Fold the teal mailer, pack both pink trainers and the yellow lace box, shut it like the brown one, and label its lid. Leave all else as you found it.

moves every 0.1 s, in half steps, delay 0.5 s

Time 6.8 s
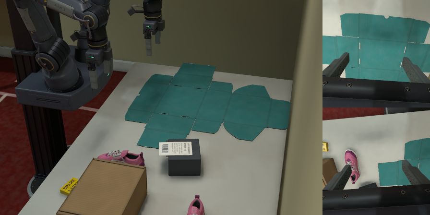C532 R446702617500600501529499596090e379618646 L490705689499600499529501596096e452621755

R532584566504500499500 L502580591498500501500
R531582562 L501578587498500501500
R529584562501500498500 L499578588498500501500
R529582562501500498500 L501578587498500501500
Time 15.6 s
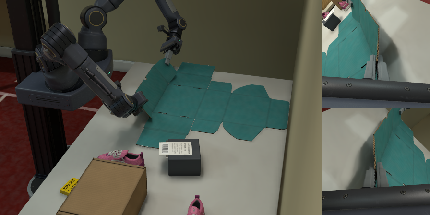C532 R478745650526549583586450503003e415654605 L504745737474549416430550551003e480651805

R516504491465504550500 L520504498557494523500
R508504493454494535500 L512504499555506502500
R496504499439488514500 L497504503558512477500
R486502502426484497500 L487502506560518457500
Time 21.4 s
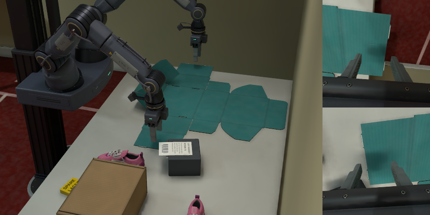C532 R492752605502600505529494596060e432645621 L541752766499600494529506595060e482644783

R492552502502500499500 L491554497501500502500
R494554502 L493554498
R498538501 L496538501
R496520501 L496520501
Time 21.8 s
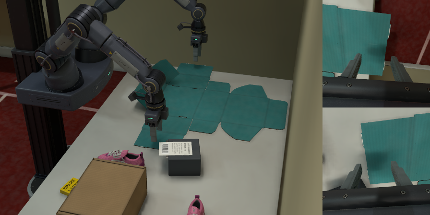C532 R493752605502600505529494596060e432645621 L542752766499600494529506595060e482644783

R499508502 L496508499
R500502508 L496502493
R503502516 L496500487
R503502516 L497498488
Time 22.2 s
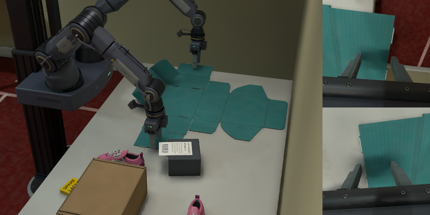C532 R492762605502600506529493595060e435650619 L541762765498600494529506595060e487649782

R501500512 L496498495
R501496510 L497492497
R501488510 L496486495
R501474510506500498500 L496474493496500501500
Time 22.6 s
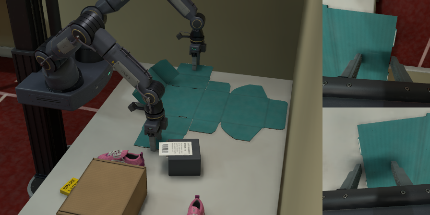C532 R492763606502600505529494596060e436650620 L540763764498600494529506595060e487649781

R501460512508500498500 L495462491492500502500
R506446519510500497500 L493446483490500503500
R509436529512500497500 L490436474488500503500
R509432539512500497500 L487432462488500503500
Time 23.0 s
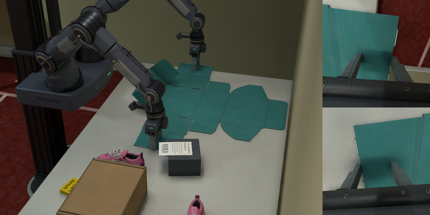C532 R492762606502600505529495596061e436650620 L540762764498600495529505596061e487648781

R512436549512498497500 L484436455488500503500
R515444556512498497500 L482444445488500503500
R515454556513500496500 L482454447487502504500
R504476522517500495500 L493472483479502506500
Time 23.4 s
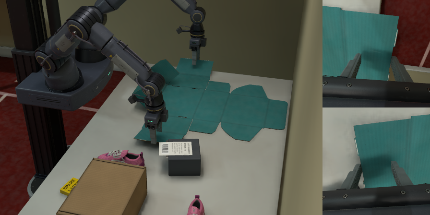C532 R493752608503599510529490595061e432645621 L539752762496599490528511595061e482643783

R492498479521498494500 L506494527469500509500
R482528447525500493500 L516528560462500511500
R479556435531500491500 L521556571458500512500
R481582443535500490500 L518580559458498512500
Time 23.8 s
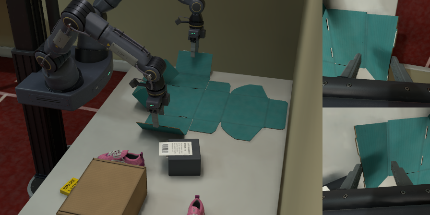C532 R495739617505599516529483594060e428640624 L536740752494598483528517594060e478638783

R487592462532500488500 L509588539464498511500
R494562487521500492500 L501560516478500504500
R499518504 L497520497
R504496520502500499500 L492498481498500501500
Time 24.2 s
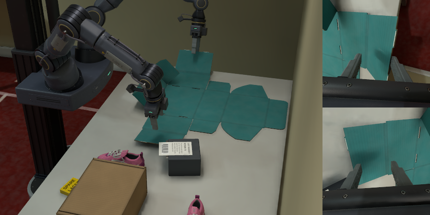C532 R493745609510594534527465590060e426648614 L540745762487590459526543586060e482649796

R507490529506500498500 L489490470496500501500
R509462531517500495500 L489464470488500503500
R505436525527500492500 L490438474483500505500
R503444518529500491500 L492448481485500505500
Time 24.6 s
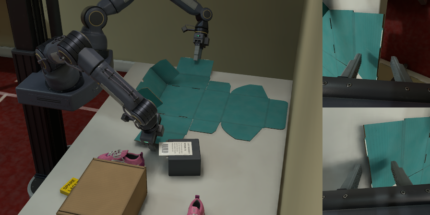C532 R492758604515586548525450583060e426661605 L541757767483581444523559577060e488663804

R501468512525500493500 L494474487488500503500
R500488506515500495500 L496490493
hold
R499498502
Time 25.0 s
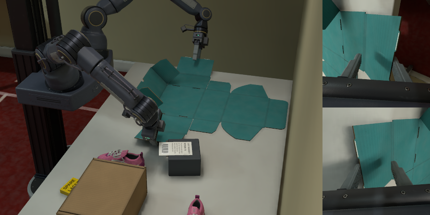C532 R493751610517580558523439576060e424660604 L539750761481576438522565572060e486660804

hold
hold
hold
hold
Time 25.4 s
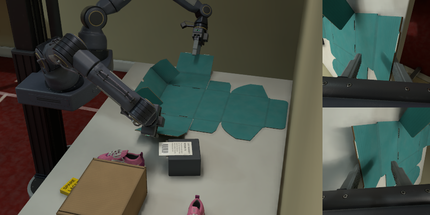C532 R494747611520572567521430569060e422663602 L538747759480572434521569569060e486660805

L498500501
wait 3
R498500501500500500460 L498498501500500500460
R498500501500500500460 L498498501500500500460
R498498501500500500460 L498498501500500500460
hold
hold
R498498501500500500460 L498498501498500501460
R499500502500500500466 L498500501498500501469
R499500502
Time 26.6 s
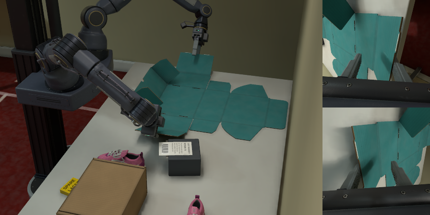C532 R494747612520572567521430569060e423663603 L538747759479572434521569569060e486660805

hold
hold
L498498501
hold
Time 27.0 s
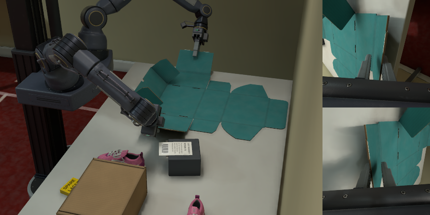C532 R494747611520572567521430569020e423663603 L538747759479572433520570569018e486661805

R498494499494502502500 L499494504508500498500
R500486506487502504500 L499486504513500494500
R504474513475500507500 L497472497525500493500
R506458521465500510500 L495458485535500490500
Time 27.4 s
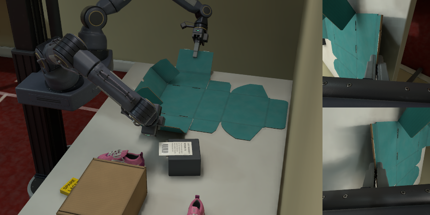C532 R494747612520571568520430568002e423663602 L538747758479571433520570568002e486661805

R505442530458500512500 L488442474542500488500
R501434539454500514500 L480434466544500487500
R497430553456500513500 L469428457544500487500
R494430564460500512500 L459430452540500488500
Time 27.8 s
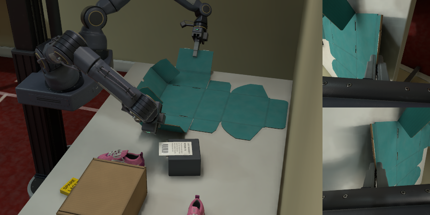C532 R495744614518577562522436573002e423658606 L538744757481577439522564574002e484656802

R490432578464500511500e485442569 L448432443536502489500
R484436588469500509500 L440438438531502491500
R482444593477498507500 L435444434523500493500
R480454596483498505500 L430452433517500495500
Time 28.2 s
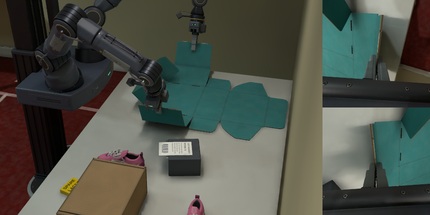C532 R495731622510594533528465590002e423639621 L534731750490594467527535590002e475637789

R480466596489500505500 L430466433512500499500
R481478599495500504500 L431478431506502500500
R484490588 L440488437
R485500577504500499500 L446496445496502501500
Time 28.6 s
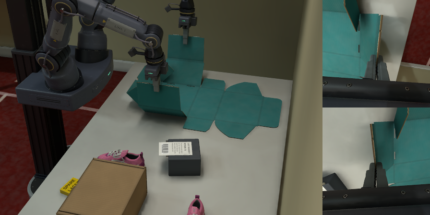C532 R493717640504599510529490595002e419627635 L522718738497599490528510595002e462626779

R488510560510500497500 L458506456490502503500
R493518548513500496500 L470512463487502504500
R498526536515500495500 L480514468485502505500
R502528527515500495500 L488512472483500505500
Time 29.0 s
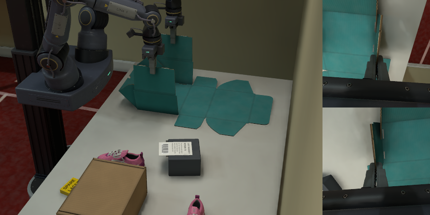C532 R489712660501600503529497596002e418624643 L508713723499600498529503596002e457622774

R502520514512500497500 L492508481485500505500
R502510508 L495504491
hold
hold
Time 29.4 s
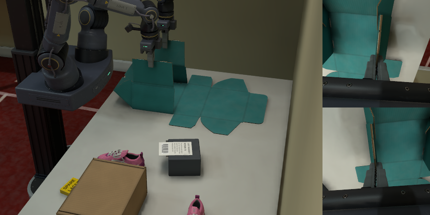C532 R488713671503599510529490595002e418623644 L502715716497600491529509595002e456622773

hold
hold
hold
hold
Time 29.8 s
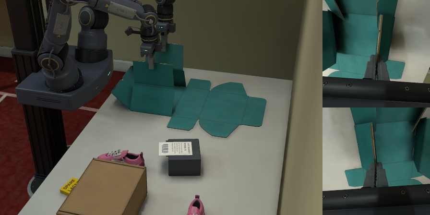C532 R488716673504599513529486595002e419624643 L501717713496599486528514595002e457623774

hold
hold
hold
hold
